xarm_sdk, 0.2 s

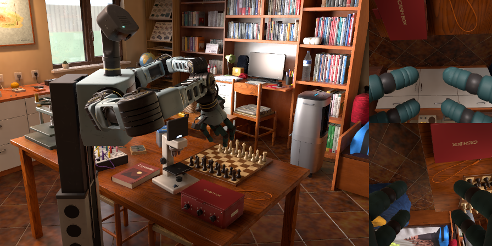R 440 -137 1146, 32 30 -90, -68 73 0, 48, tips 19 -32 131, 19 32 131, -19 32 131, -19 -32 131. L 442 134 1146, 32 -30 -90, 69 73 0, 20, tips 19 18 109, 19 -18 109, -19 -18 109, -19 18 109. Base. Camera 315 -1220 1538, 0 95 -30, 100 0 0
right.set_servo_cartesian([440.3, -136.7, 1145.6, 179.9, 26.0, -137.1])
right.set_gripper_position(363)
right.move_thumb(18.6, -31.9, 131.3)
right.move_index(18.6, 32.0, 131.1)
right.move_middle(-18.6, 31.8, 131.0)
right.move_ring(-18.6, -31.7, 131.0)
left.set_servo_cartesian([441.6, 134.0, 1146.1, 180.0, 25.9, 136.7])
left.set_gripper_position(152)
left.move_thumb(18.6, 18.1, 108.8)
left.move_index(18.6, -18.0, 109.0)
left.move_middle(-18.6, -17.9, 108.7)
left.move_ring(-18.6, 18.4, 109.3)
base.move(0.0, 0.0, 0.0)

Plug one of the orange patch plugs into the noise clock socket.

right.set_servo_cartesian([439.0, -136.9, 1146.1, 180.0, 26.0, -137.0])
right.set_gripper_position(364)
right.move_thumb(18.6, -32.3, 131.3)
right.move_index(18.6, 32.2, 131.1)
right.move_middle(-18.6, 31.9, 131.0)
right.move_ring(-18.6, -31.8, 130.9)
left.set_servo_cartesian([440.2, 133.8, 1146.7, 179.9, 26.0, 136.7])
left.set_gripper_position(153)
left.move_thumb(18.6, 18.3, 108.9)
left.move_index(18.6, -18.2, 108.8)
left.move_middle(-18.6, -18.1, 108.9)
left.move_ring(-18.6, 18.0, 108.6)
base.move(35.1, -28.6, -4.1)
